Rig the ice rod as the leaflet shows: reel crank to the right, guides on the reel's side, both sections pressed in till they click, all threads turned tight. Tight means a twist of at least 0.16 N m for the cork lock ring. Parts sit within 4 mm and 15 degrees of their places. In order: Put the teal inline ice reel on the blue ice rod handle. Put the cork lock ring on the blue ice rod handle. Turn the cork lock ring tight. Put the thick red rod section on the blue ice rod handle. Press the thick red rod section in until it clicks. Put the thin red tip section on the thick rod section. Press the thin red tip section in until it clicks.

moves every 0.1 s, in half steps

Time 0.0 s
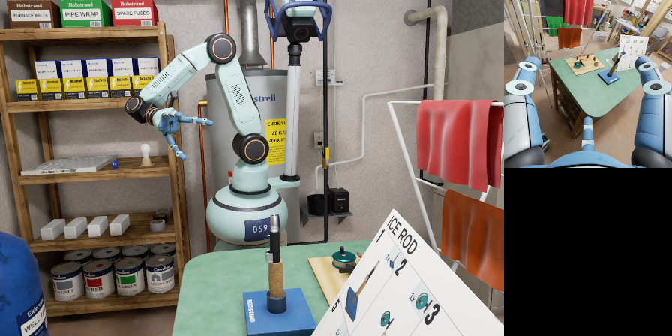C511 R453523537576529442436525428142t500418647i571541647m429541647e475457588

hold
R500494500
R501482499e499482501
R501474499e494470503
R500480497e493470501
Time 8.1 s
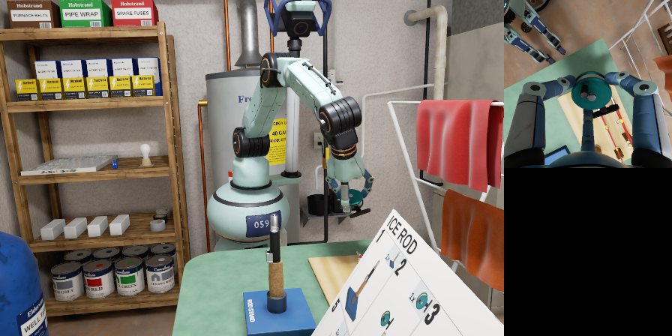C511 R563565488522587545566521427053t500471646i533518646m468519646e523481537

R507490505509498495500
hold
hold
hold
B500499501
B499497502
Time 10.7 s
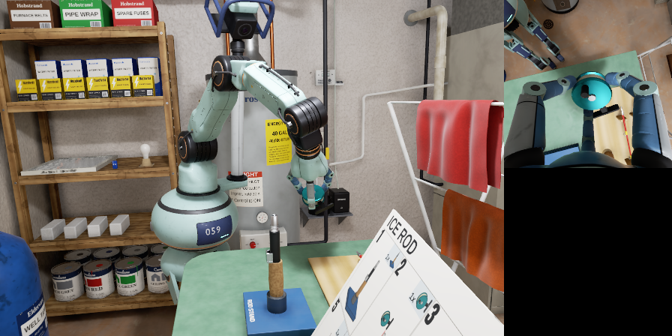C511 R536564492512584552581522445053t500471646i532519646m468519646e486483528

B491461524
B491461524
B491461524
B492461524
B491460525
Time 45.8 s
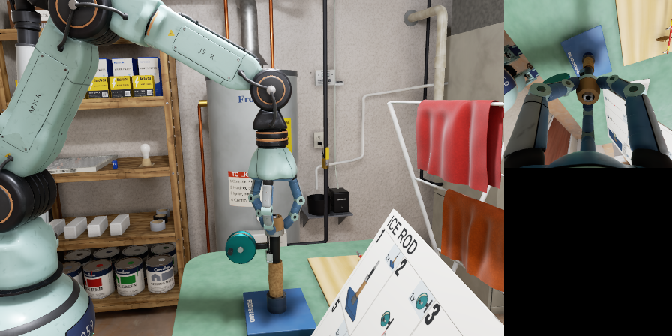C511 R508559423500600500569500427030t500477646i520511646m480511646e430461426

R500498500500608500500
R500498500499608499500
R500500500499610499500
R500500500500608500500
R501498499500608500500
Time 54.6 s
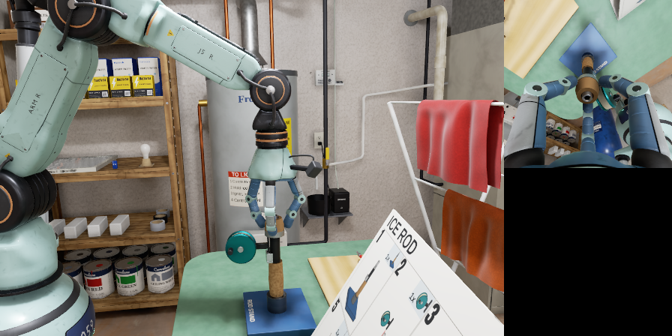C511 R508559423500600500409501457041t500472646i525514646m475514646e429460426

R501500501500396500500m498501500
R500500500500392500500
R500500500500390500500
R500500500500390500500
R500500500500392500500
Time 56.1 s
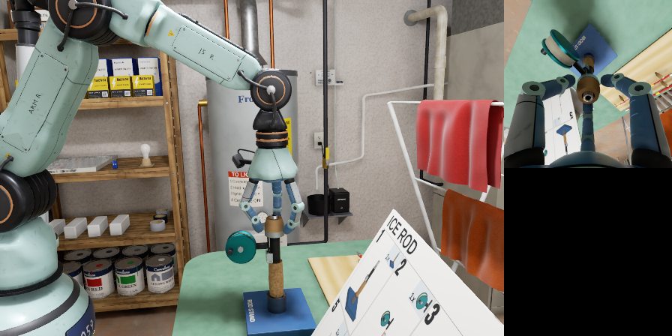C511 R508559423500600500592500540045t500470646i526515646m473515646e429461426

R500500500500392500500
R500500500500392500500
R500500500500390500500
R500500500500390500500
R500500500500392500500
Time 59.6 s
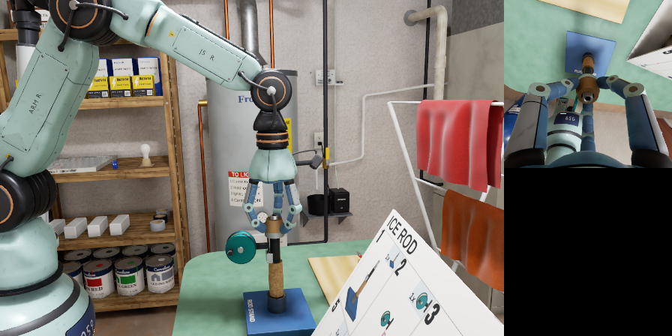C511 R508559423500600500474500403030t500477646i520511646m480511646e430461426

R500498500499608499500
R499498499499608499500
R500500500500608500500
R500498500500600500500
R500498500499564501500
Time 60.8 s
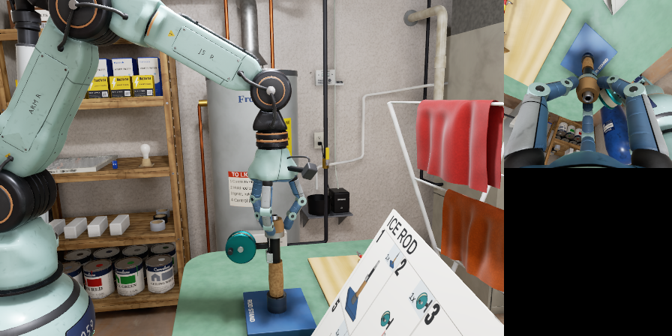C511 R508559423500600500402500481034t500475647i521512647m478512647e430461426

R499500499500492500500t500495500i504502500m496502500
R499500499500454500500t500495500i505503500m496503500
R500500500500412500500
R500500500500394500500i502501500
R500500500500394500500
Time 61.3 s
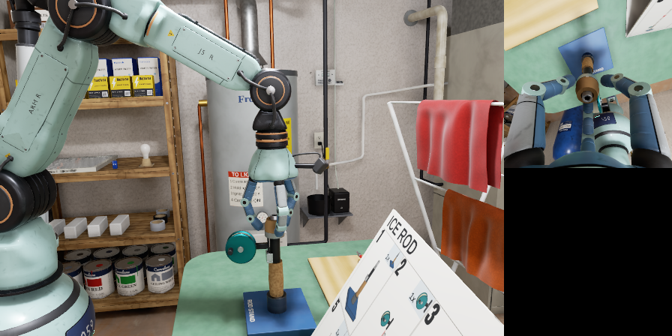C511 R508559423500600500434500425045t500470647i526515647m474515647e429461426

R500500500500390500500
R500500500500390500500
R500500500501394501500
R500500500501390501500
R500502500500392500500
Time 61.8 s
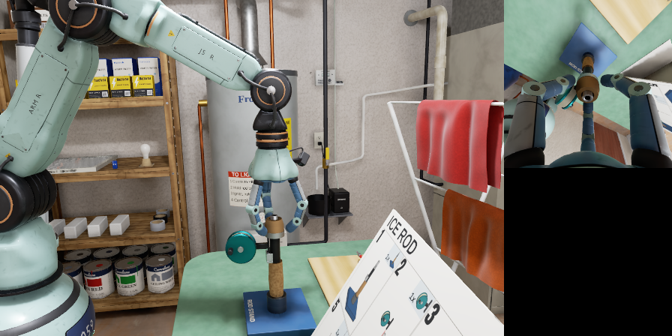C511 R508559423500600500522500402045t500470647i526515647m474515647e430461426

R500500500500392500500
R500500500500392500500
R500500500500392500500
R500500500501392501500
R500500500501390501500
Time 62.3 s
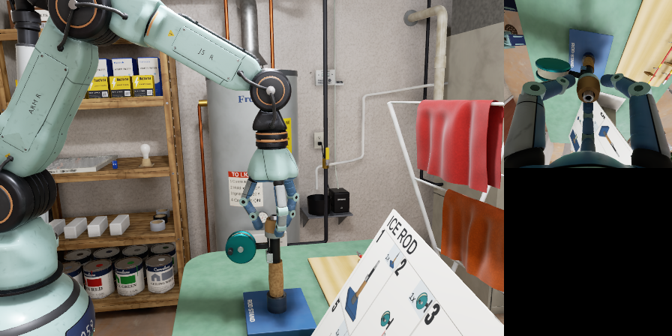C511 R508559423500600500598500479045t500470647i526515647m474515647e429461426

R500500500500392500500
R500500500500392500500
R500500500500392500500
R500500500500392500500
R500500500500392500500
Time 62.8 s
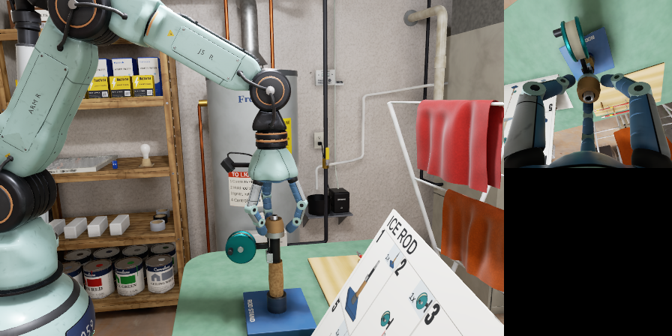C511 R508559423501600500567500574045t500470647i526515647m474515647e429460426

R500500500501392501500
R500500500501392501500
R500500500500390500500
R500500500500390500500
R500500500500392500500
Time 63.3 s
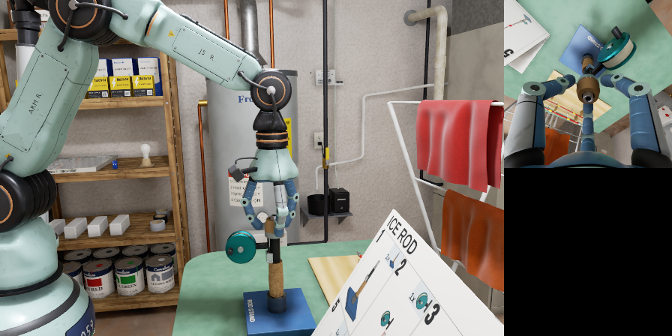C511 R508559423500600500470500595045t500470647i526515647m474515647e430461426

R500500500500392500500
R500500500500400500500t500505500i496497500m505497500
R500500500500438500500
Rt500505500i496498500m505497500
R500500500501496499500t500505500i496498500m505497499
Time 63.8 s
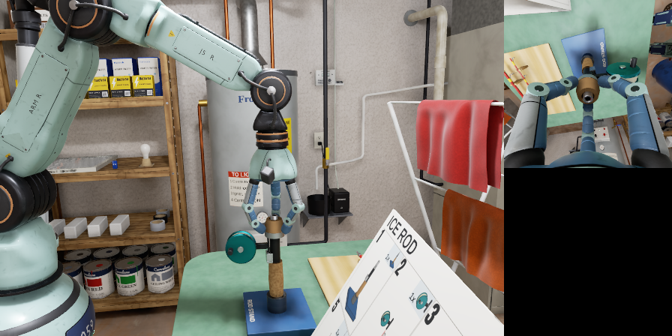C511 R508559423500600500422500563036t500475647i523513647m477513647e430461426

R500500500500506500500t500505500i496498500m501499499
R500500500500546500500t500500499i498499500
R500500500500588500500t500512495i485492493m517490492
R500500500500606500500t500523489i473485483m529483483
R500500500500608500500t500532481i462480470m539477470
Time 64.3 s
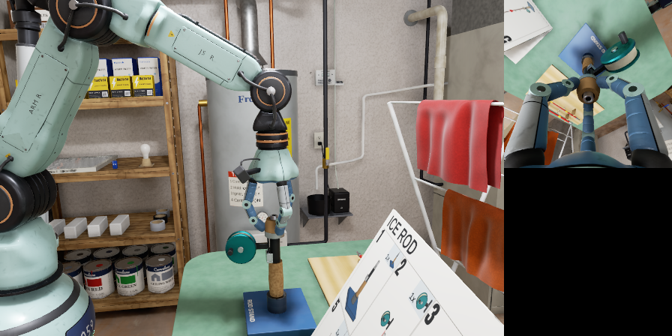C511 R508560423500600500476500597030t500478646i520511646m480512646e430461426

R500498500500610500500
R500498500500610500500m537477471
R500498500500608500500
R500498500500610500500
R500498500499610501500
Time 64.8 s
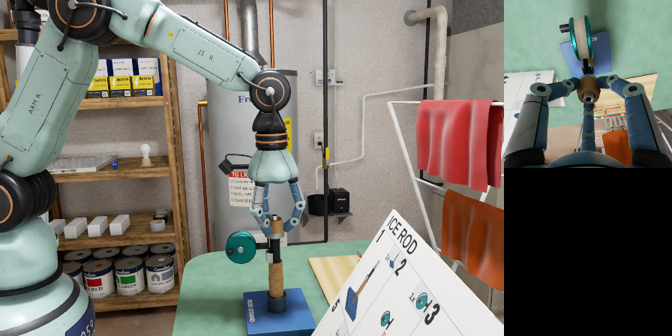C511 R508560423500600500572499569029t500479646i520511646m481513646e429461426

R500498500499610501500
R500498500500608500500
R500498500500610500500
R501498499500608500500
R501498499500608500500
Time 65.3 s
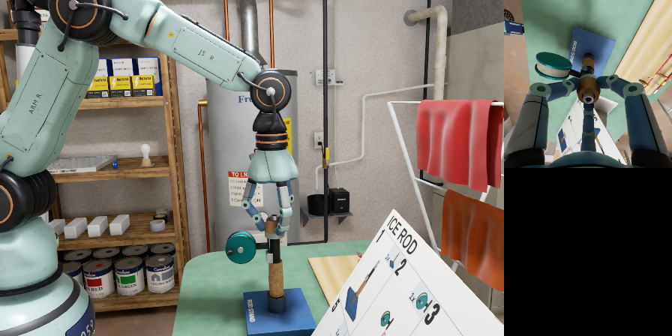C511 R508560423500600500599500484029t500478646i520511646m481512646e430461426

R501498499500610500500t500530482i462481471m536476471
R501498499500610500500
R500498497500610500500
R500498497500610500500
R500498497499610501500
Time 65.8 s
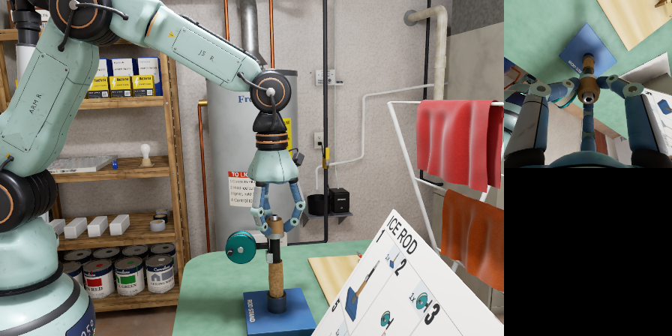C511 R508560423500600500525500403029t500478646i520511646m481512646e430461426

R500498497499608501500
R500498497499608499500
R499498499499608499500
R499498499500610500500
R500498497500610500500i461483471m535475471
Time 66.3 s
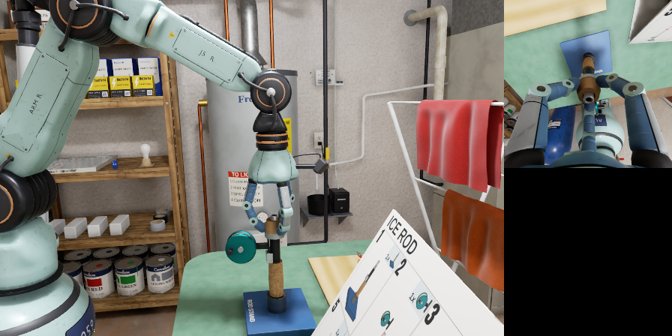C511 R508560423500600500430500429029t500478646i521509646m482514646e430461426

R499498496500608500500
R499498496500602500500i459487471m532471472
R497498500499566501500i459492472m530467471
Ri458497473m526461471
R496496501i459500474m524459471
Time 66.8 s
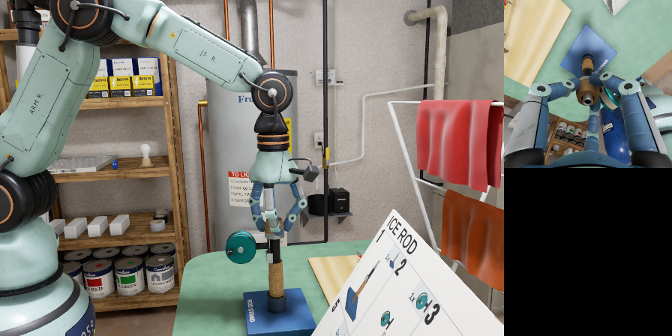C511 R508560422500600500402500480028t500479645i520499644m487522645e430461426

R496496504500502500500i460502475m524458471
R496496504t501530482i460504475m524457470
Rt501523487i467502482m525465474
Rt500508496i488499495m509486495
Rt500499500i501500500m499500500
Rt500497500i502502500m497501500
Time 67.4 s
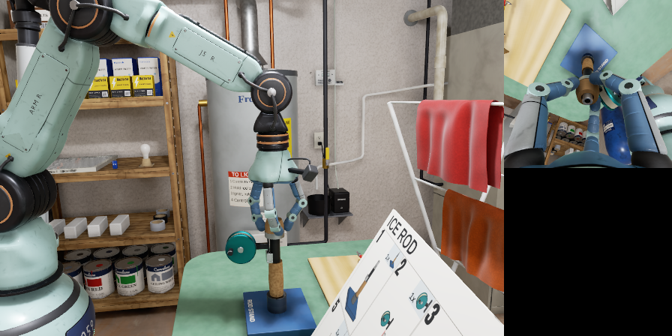C511 R508560423500600500402500481031t500477646i522498644m487522645e430461426

R497496503500492500500t500496500i503504500m495502500
R499498501500454500500t500492500i507511501m489499501
R499498501500414500500t500492500i507513501m489496501
R500498500500396500500t500496501i504514502m492494501
R500498500500392500500i500508501
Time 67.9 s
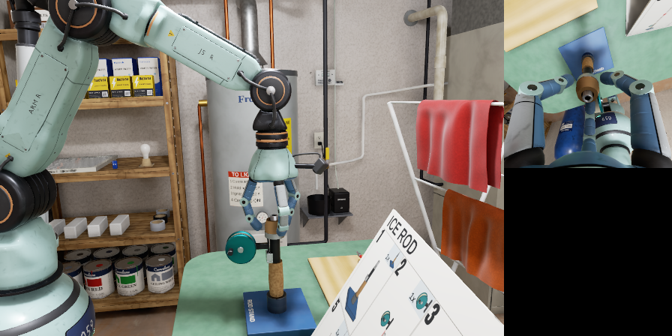C511 R508559423500600500433500426048t500467646i529514646m474518646e429461426

R500500500500392500500t500501500m498497500
R500500500500394500500t500501500i498500500
R500498500500396500500
R500498500501396501500i499500500
R500498500501394501500
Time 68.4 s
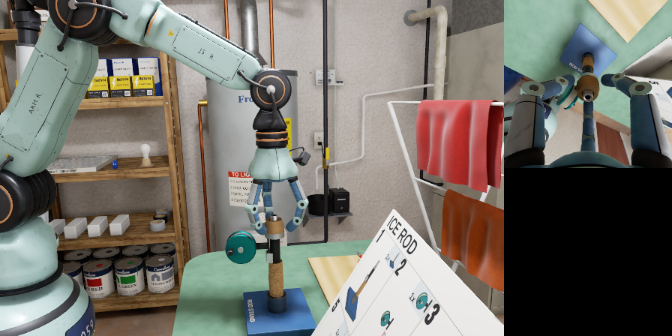C511 R508559423500600500528500404047t500469647i527515646m473516646e429461426

R500498500500396500500
R500498500500394500500
R499498501500400500500
R501500501500438500500
hold
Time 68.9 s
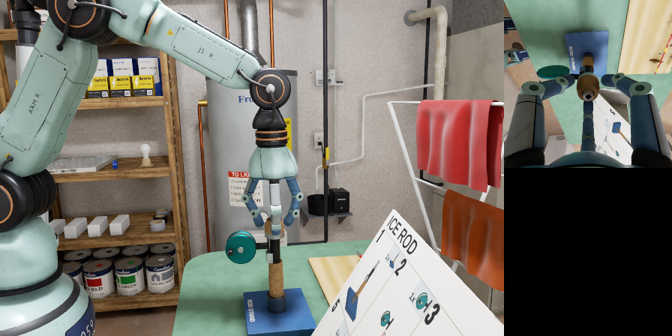C511 R508559423501600500587499451047t500469647i527516646m473516646e429460426

R500500500
hold
hold
hold
R500502500
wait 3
Rt500497501i502501501m497501501
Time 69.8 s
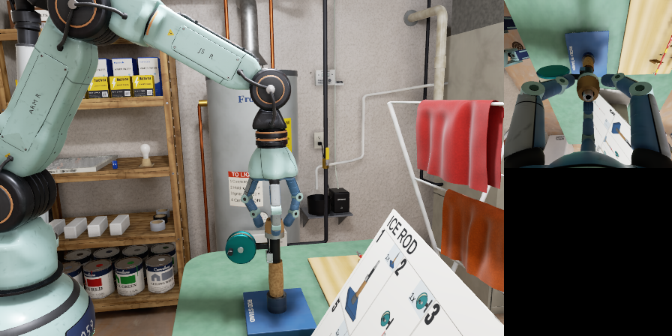C511 R508559423500600500587499451047t500469647i527516646m473516646e429460426

Rt500485504i513507504m487507504
Rt500468504i528516504m472516504
Rt500460500i537521500m463521500
Rt500467496i531518496m469518496
Rt500481496
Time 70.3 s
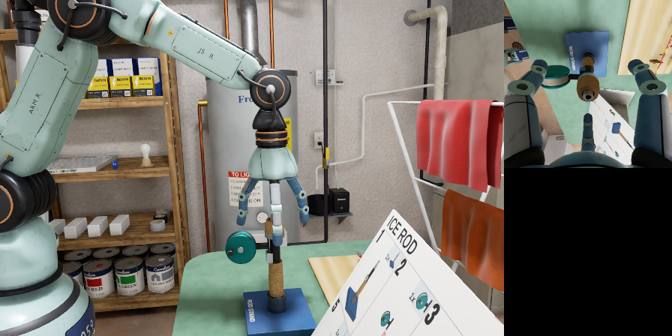C511 R508559423500600500587499451138t500423648i567538648m433539648e429460426

Rt500491497
hold
hold
hold
R500512500501490501500
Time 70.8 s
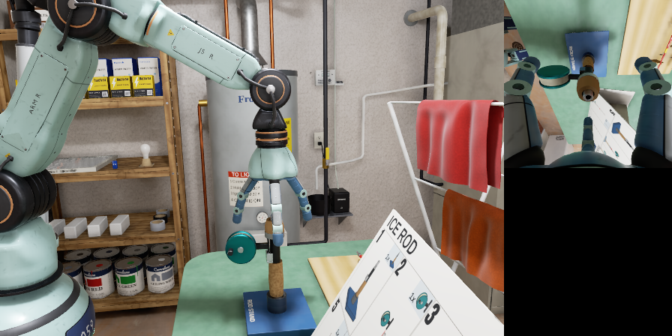C511 R508559423500600500588500452142t500417646i571541647m429541647e429460426

R500522500501480501500t500501501
R500524500500478500500
R500522500500476500500
R499514501500478500500
R500504500501482499500
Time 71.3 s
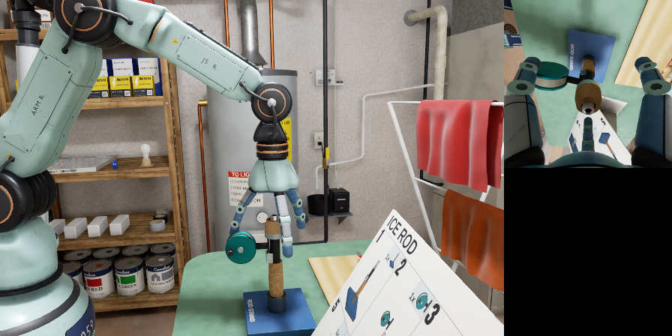C511 R508564423500600500596500472142t500418647i571541647m429541647e432462426

R500500500501484499500
R500500500500486500500
R500500500500488500500
R500496500
R500486500500510500500
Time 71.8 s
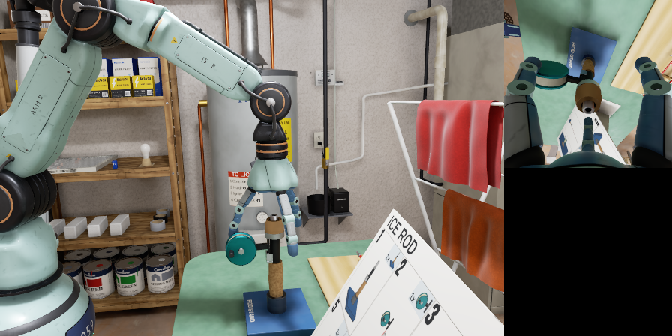C511 R508564423500600501598500480142t500418647i571541647m429541647e431462426

R500476500500522500500
R501468499500524500500
R500466500499518501500
R500478500
R500494500500502500500
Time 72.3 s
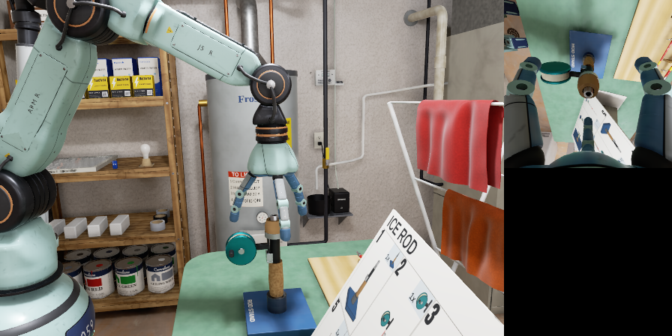C511 R508557423500600500594500466142t500418647i571541647m429541647e429460426

hold
hold
R501474501500498500500t500505500i495497500m505497500
R506454503t500512500i490494500m510494500
R524468511502502496500i490494500m510494500
R547496522503510492500t500509499i491495499m509495499
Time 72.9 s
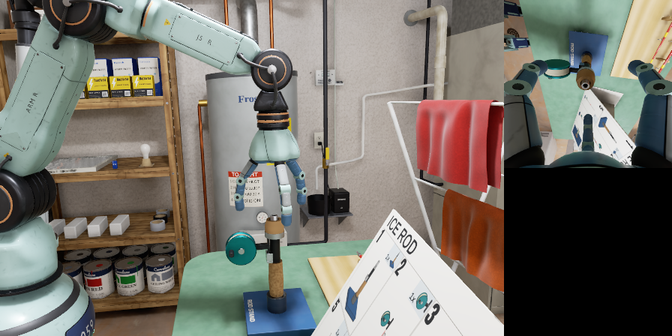C511 R510550424501600501594499466126t500429647i561535647m439536647e428460427

R569526534505520487500t500506499i490495499m509495499
R582548541508524485500t500505500i490495500m509494500
R586558546508526482500t500506500i489494500m510494500
R586560546506528483500t500507500i489493500m511494500
R587562544508528482500t500508500i490494500m510494500
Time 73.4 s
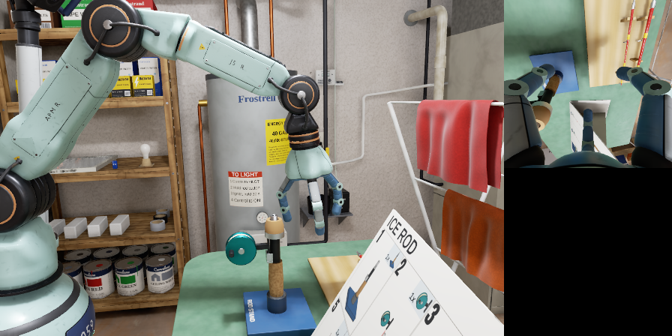C511 R532562435515599504583490445096t500439647i546527646m453527647e442470430

R589562546506528480500t500508500i489494497m511494498
R587560544506528480500t500509500i490494493m510494494
R587560544508526482500t500509500i488493488m510494490
R587560544508528482500t500509500i490494489m511494488
R585558544506526480500t500512493i491495493m510494492
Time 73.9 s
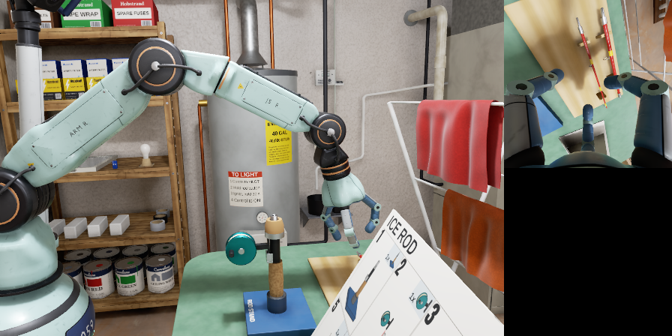C511 R554577446529596505566484427063t500451647i530517637m469518639e458487435

R571550538505522482500t500512490i491495498m509495496
R553536528505516487500t500512488i490494500m509495499
R533524518503510492500t500511492i495497500m505497500
R518514508500506494500t500509496i495497500m505497500
R508506503t500507499m504498500
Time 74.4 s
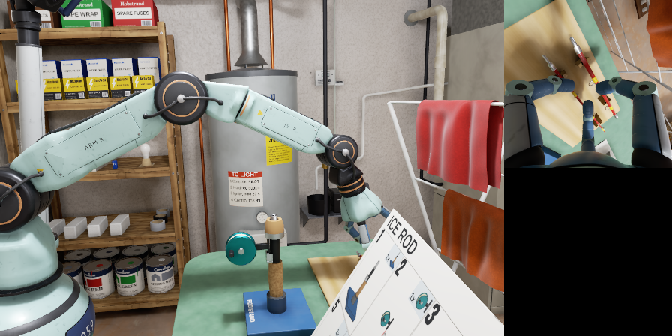C511 R569587454539592503551480416032t500471633i518510633m481511633e465500440

Rt500505500
R500500500501500499500t500504500
Rt500503499i498499499m501499499
Rt500506497i494497496m505497496
Rt500502499i499499499m502499499
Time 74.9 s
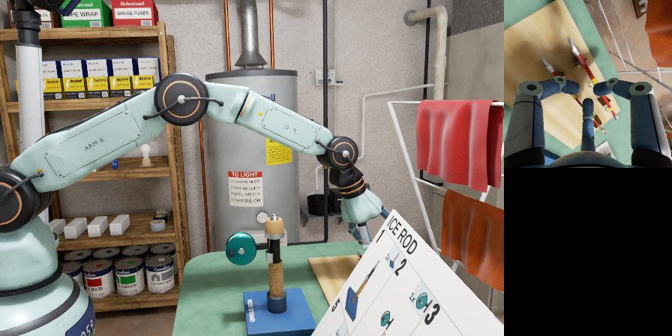C511 R570587454541591503550480416019t500479632i514508632m485508632e465500440

Rt500504498i496498497m505497497
Rt500501502i503502502m497501502
R501502501
R506512500
R511524500500502500500
